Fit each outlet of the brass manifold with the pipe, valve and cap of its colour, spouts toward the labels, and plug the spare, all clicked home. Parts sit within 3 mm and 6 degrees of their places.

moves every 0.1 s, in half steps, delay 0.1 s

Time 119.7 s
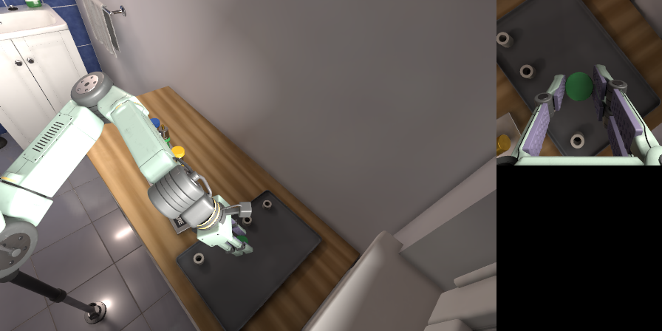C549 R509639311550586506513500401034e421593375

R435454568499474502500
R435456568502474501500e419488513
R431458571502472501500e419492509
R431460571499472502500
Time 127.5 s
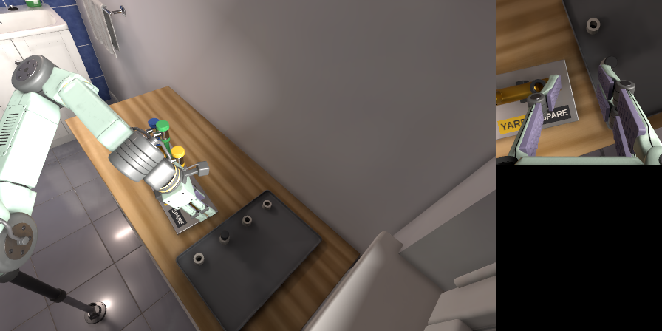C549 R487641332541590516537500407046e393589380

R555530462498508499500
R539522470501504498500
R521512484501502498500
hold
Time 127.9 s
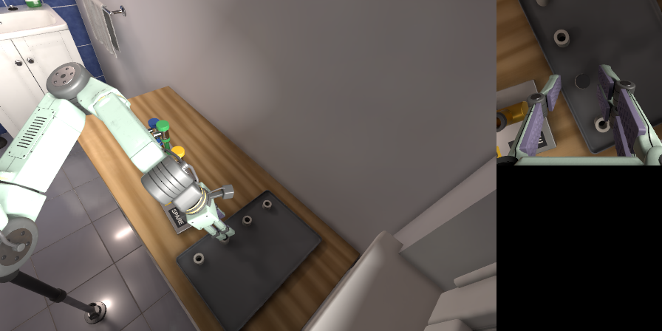C549 R499648323541590513530500404047e409591378

hold
hold
hold
R500516500
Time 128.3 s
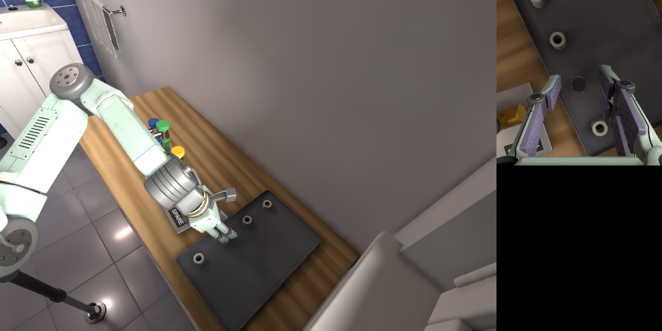C549 R500648323542590513529500404047e410591378

R500532500
R501542498
R501542498
R498532499
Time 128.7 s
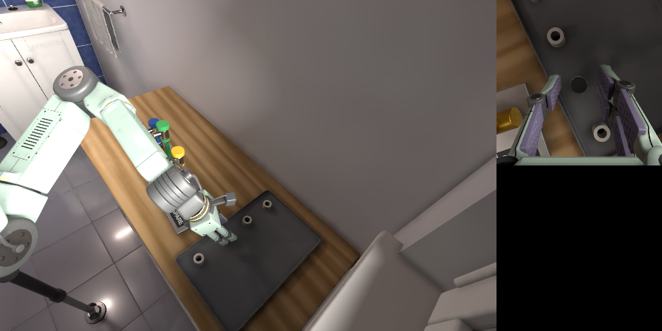C549 R500654322542590513529500404047e411593378

R498522499
R500512500
R500504500
hold
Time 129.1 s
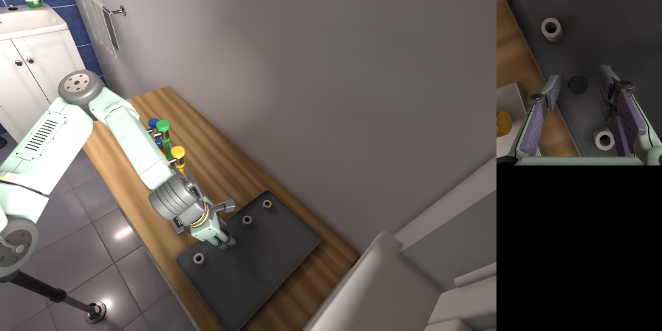C549 R500659322542590513529500404047e412595379

R500500500500500500460
R500500500500500500460
R500500500500500500460
R500500500500500500460
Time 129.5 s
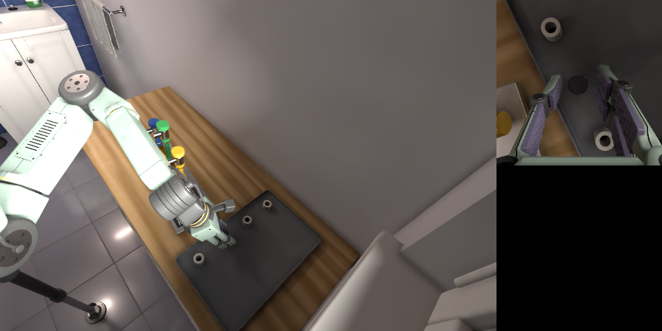C549 R500659322542590513529500404039e412595379

R500500500500500500465
hold
hold
hold
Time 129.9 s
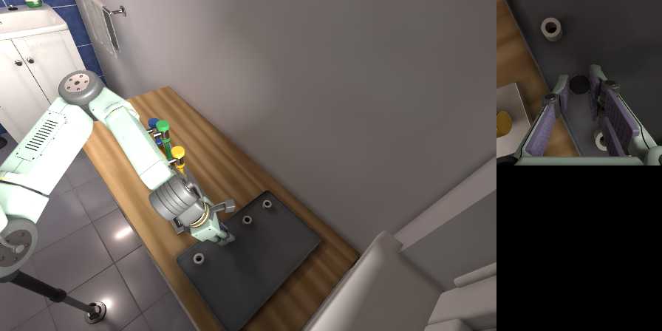C549 R500659322542590513529500404023e412595379

hold
hold
hold
hold
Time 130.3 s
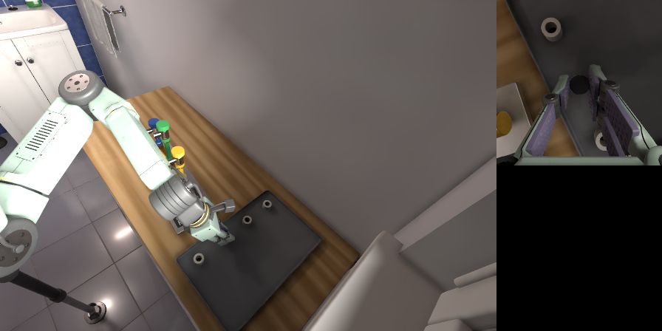C549 R500659322542590513529500404022e412595379

R500476500
R499452502
R496432503
R489428508500498500500e479478496
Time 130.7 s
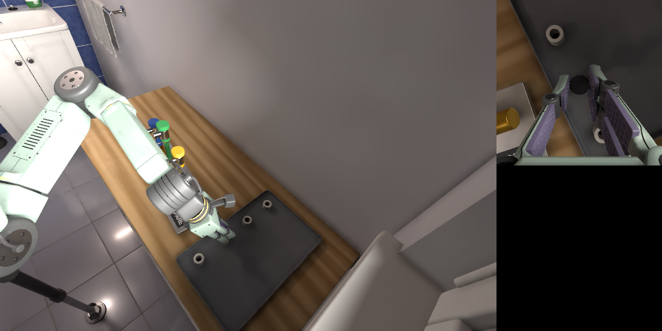C549 R500654322542590513529500404022e411593379

R463440524500492500500e466512510
R438462543500486500500e440524517
R422478553500482500500e414514515
R416484556502480501500e403508510
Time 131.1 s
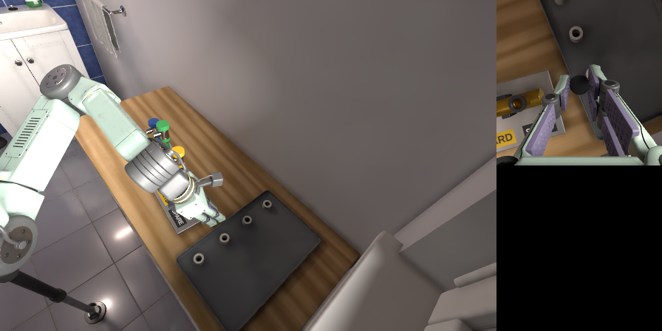C549 R491641329542590516536500407022e402593380

R413488557501480503500e397510504
R419490554499482502500
R436492542500486500500
R457496528501490503500
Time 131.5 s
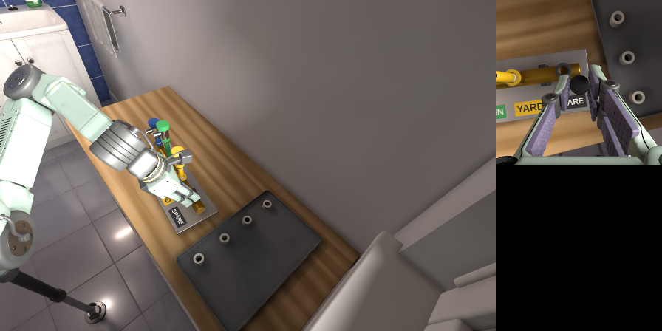C549 R473638340539590521548499412022e380596382

R479500516501494503500
hold
hold
hold
R515500510
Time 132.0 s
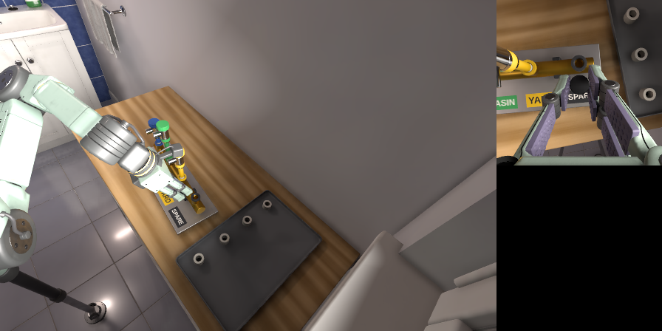C549 R469638343538590523551500414022e373597381

R530502520
R536506522
R531508518
R519512512
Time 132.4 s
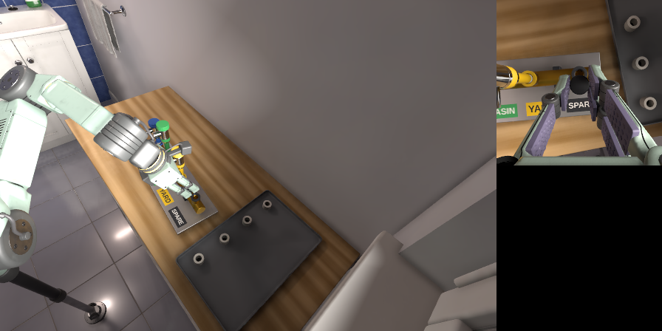C549 R474638346537590523551500414022e376597381

R509514504
R504518502
R500520500
R500526500
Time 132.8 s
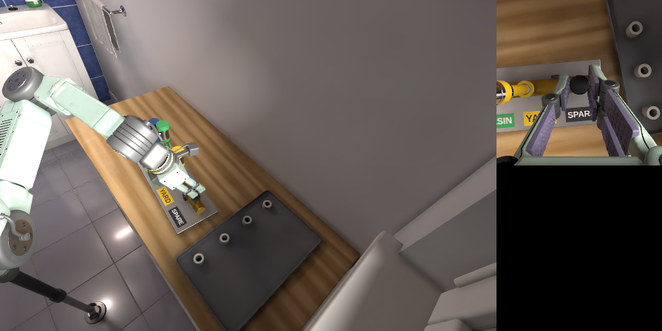C549 R477641348537590523551500414022e378598382

R500530500
R499536502
R500528500
R500530500499500502500
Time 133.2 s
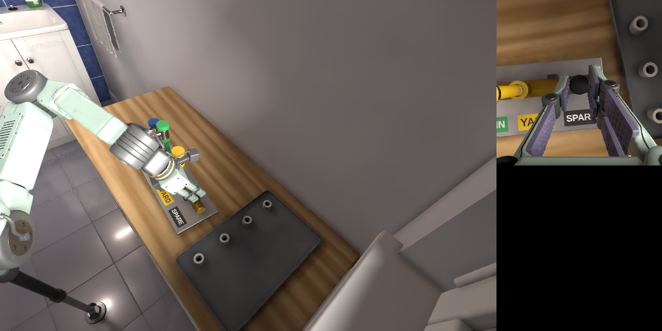C549 R477646348538590523551500414022e378601382

R499532502
R501532503
hold
hold
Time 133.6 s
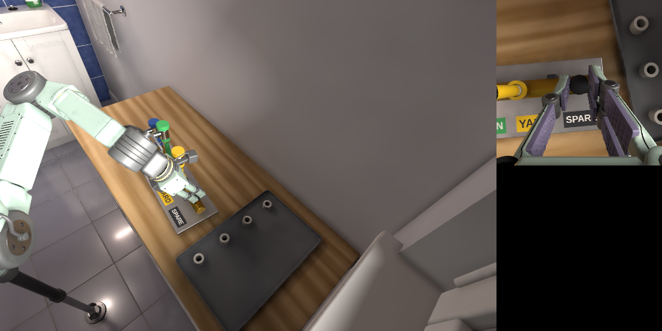C549 R477647348539589523551500414022e377601383

hold
R500520500
R500512500
R500506500
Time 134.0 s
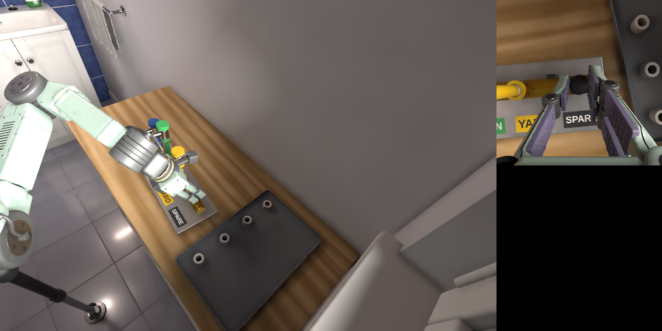C549 R477648348539589523551500414022e377601383

R500502500499500502524
R500500500
hold
hold
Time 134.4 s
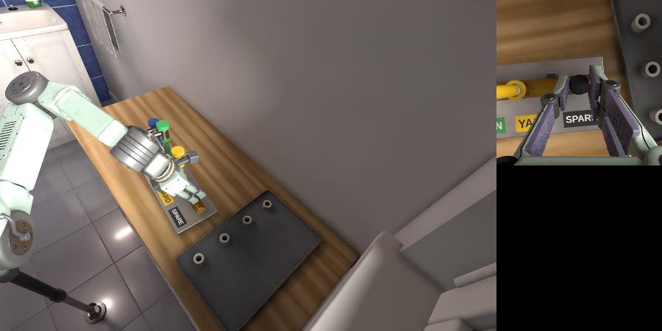C549 R477648348538590523551500414027e377601383

hold
hold
hold
hold
R500486500
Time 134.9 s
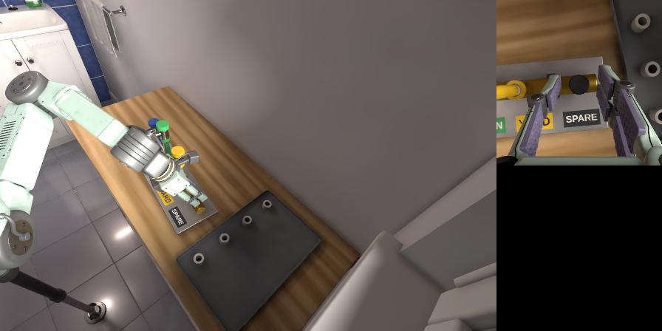C549 R477648348538590522551500414046e377601383

R499470502500500500460
R503462504500500500460
R505464507500500500460
R509480513500500500460
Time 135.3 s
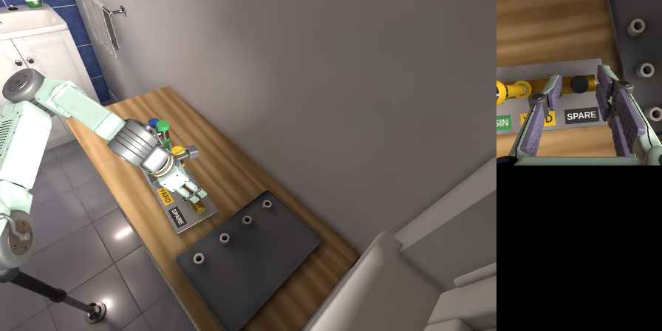C549 R477642348538590522551500414041e377599382

R513492518
R510500512
hold
R500506500
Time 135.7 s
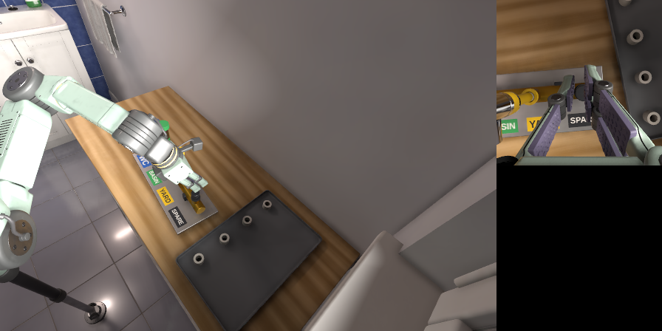C549 R479640351538590522551500414008e378598382

R500514500
R500518500
R500516500
R500520500
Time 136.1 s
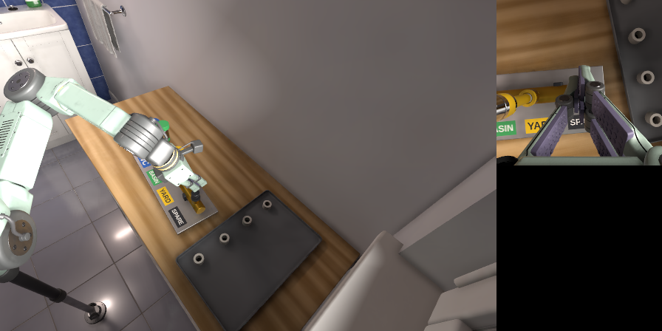C549 R479642351538590522551500414000e378599382

R500524500499500502500
R500532500498500504500
R500542500
R500542500
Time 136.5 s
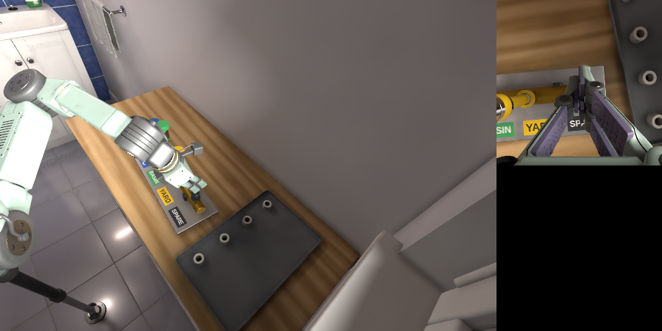C549 R479643351538590522551500414000e378600382

hold
hold
R502522501501500503500
R502506501502500501500
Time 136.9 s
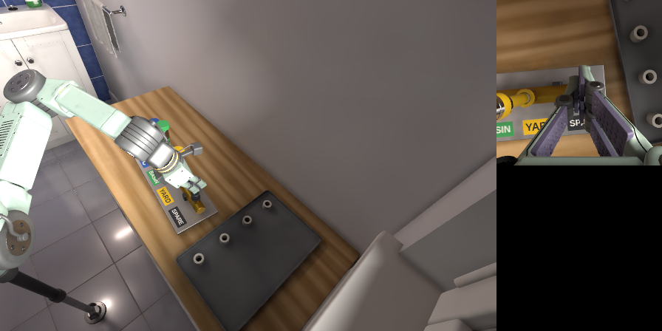C549 R479644351538590522551499414000e378600382

R502494501
R502486501
R500486500
hold
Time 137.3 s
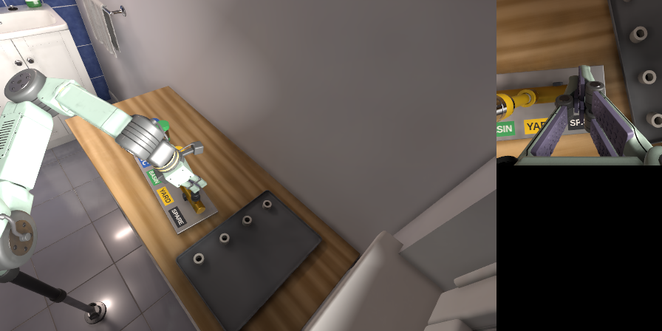C549 R479642351538590522551500414000e378599382

R500500500
hold
R496498498
R483490489
R465478480e478496496
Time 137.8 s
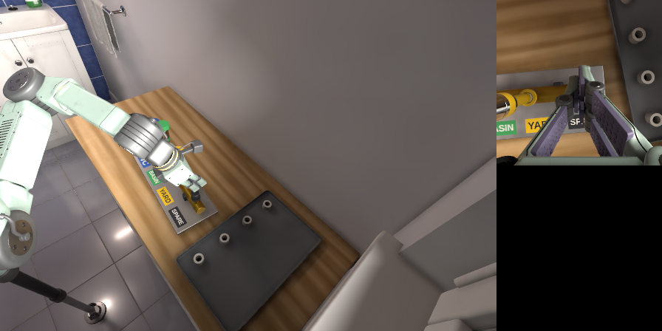C549 R479641351538590523551500414000e378598382

R453462472e470492494
R450448470501500498540
R464428478503500495540
R483412489506500492540
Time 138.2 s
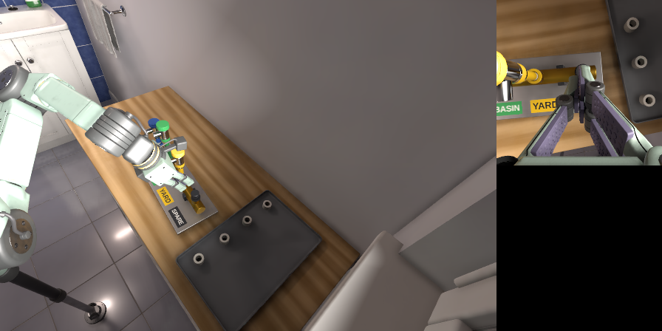C549 R470633346539589523551500414000e372596380

R495402497506500492540
R500406500504500491540
R502426501504500493540
R502450501503500495540
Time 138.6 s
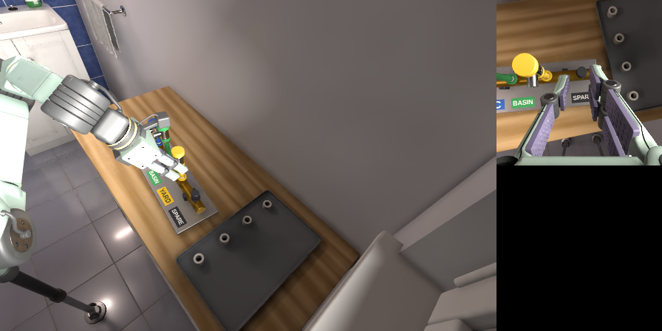C549 R467613344545585527551500414029e369589377

R502474501502500496532
R500490500
hold
hold
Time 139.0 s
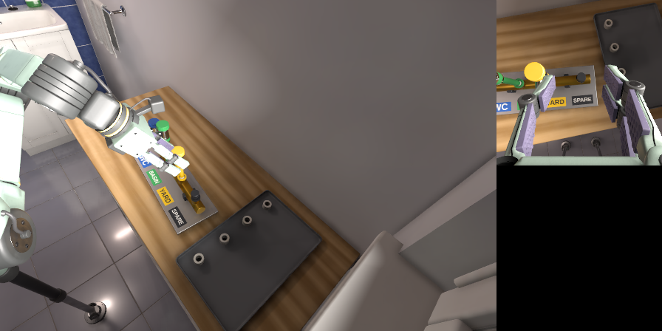C549 R467606344547584528551500414065e369586376

hold
hold
hold
hold
